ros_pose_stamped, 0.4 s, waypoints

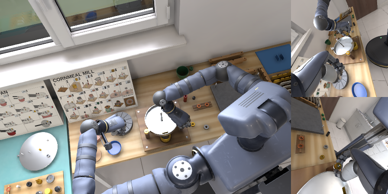R 349 44 122, 0 0 -100, -83 -55 0, 22, tips 15 29 123, 23 66 125, 6 66 124, -10 40 66, -22 39 59. L 417 341 212, 0 0 -100, -18 98 0, 0, tips 15 -42 120, 25 -50 126, 5 -48 124, -10 -44 55, -22 -42 50. Base. Camera -47 341 1307, 46 -15 -88, -46 -88 -9
right_pose: {position: {x: 0.3493, y: 0.0437, z: 0.1218}, orientation: {x: -0.881, y: 0.474, z: 0.000, w: 0.001}}
right_gripper: {position: 0.0216}
right_thumb: {thumb_x: 0.0151, thumb_y: 0.0294, thumb_z: 0.1234}
right_index: {index_x: 0.0234, index_y: 0.0658, index_z: 0.1248}
right_middle: {middle_x: 0.0062, middle_y: 0.0664, middle_z: 0.1245}
right_ring: {ring_x: -0.0100, ring_y: 0.0402, ring_z: 0.0656}
right_little: {little_x: -0.0216, little_y: 0.0390, little_z: 0.0593}
left_pose: {position: {x: 0.4168, y: 0.3411, z: 0.2118}, orientation: {x: 0.088, y: -0.996, z: 0.000, w: 0.000}}
left_gripper: {position: 0.0000}
left_thumb: {thumb_x: 0.0148, thumb_y: -0.0422, thumb_z: 0.1196}
left_index: {index_x: 0.0250, index_y: -0.0503, index_z: 0.1257}
left_middle: {middle_x: 0.0047, middle_y: -0.0478, middle_z: 0.1245}
left_ring: {ring_x: -0.0105, ring_y: -0.0437, ring_z: 0.0551}
left_little: {little_x: -0.0221, little_y: -0.0422, little_z: 0.0501}
base: {forward: 0.0000, left: 0.0000, turn_left: 0.000}

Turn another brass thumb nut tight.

right_pose: {position: {x: 0.3491, y: 0.0433, z: 0.1220}, orientation: {x: -0.863, y: 0.506, z: 0.000, w: 0.000}}
right_gripper: {position: 0.0024}
right_thumb: {thumb_x: 0.0179, thumb_y: 0.0539, thumb_z: 0.1150}
right_index: {index_x: 0.0220, index_y: 0.0549, index_z: 0.1216}
right_middle: {middle_x: 0.0062, middle_y: 0.0553, middle_z: 0.1204}
right_ring: {ring_x: -0.0099, ring_y: 0.0401, ring_z: 0.0632}
right_little: {little_x: -0.0210, little_y: 0.0390, little_z: 0.0575}
left_pose: {position: {x: 0.4168, y: 0.3401, z: 0.2119}, orientation: {x: 0.088, y: -0.996, z: 0.000, w: 0.000}}
left_thumb: {thumb_x: 0.0174, thumb_y: -0.0650, thumb_z: 0.1078}
left_index: {index_x: 0.0195, index_y: -0.0363, index_z: 0.1189}
left_middle: {middle_x: 0.0035, middle_y: -0.0362, middle_z: 0.1165}
left_ring: {ring_x: -0.0104, ring_y: -0.0413, ring_z: 0.0595}
left_little: {little_x: -0.0210, little_y: -0.0408, little_z: 0.0536}
base: {forward: 0.0002, left: 0.0000, turn_left: -0.001}
